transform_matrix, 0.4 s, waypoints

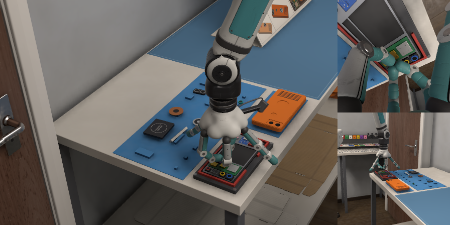R 439 288 40, 0 0 -100, -21 98 0, 5, tips 0 -10 132, 109 -35 133, 7 8 133, -7 8 133, -111 -36 131. Base. Camera -211 1068 874, 60 -57 -57, -72 -69 -6
matrix: -0.979 -0.206 -0.001 0.439 -0.206 0.979 0.001 0.288 0.001 0.001 -1.000 0.040; gripper: 0.005; thumb: 0.000 -0.010 0.132; index: 0.109 -0.035 0.133; middle: 0.007 0.008 0.133; ring: -0.007 0.008 0.133; little: -0.111 -0.036 0.131
base: 0.000 0.000 0.000

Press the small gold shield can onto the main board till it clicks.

matrix: -0.979 -0.206 -0.002 0.439 -0.206 0.979 0.001 0.287 0.002 0.001 -1.000 0.036; gripper: 0.004; index: 0.111 -0.037 0.131; middle: 0.006 0.008 0.133; ring: -0.005 0.008 0.132; little: -0.114 -0.037 0.128
